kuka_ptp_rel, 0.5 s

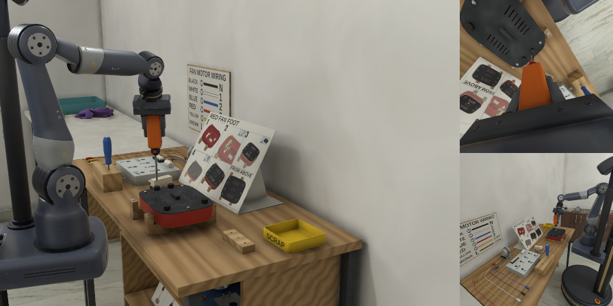R joints -24 -1 98 13 73 -55, 345 183 274, 7 27 -96, -97 23 -1, 42. Torso joints 440. Base. Camera 144 -1387 617, 26 93 -25, 96 -27 0

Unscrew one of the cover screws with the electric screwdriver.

PTP_REL {A1 23.27, A2 4.34, A3 -3.89, A4 2.91, A5 9.60, A6 -38.35}
GRIP(32.2)
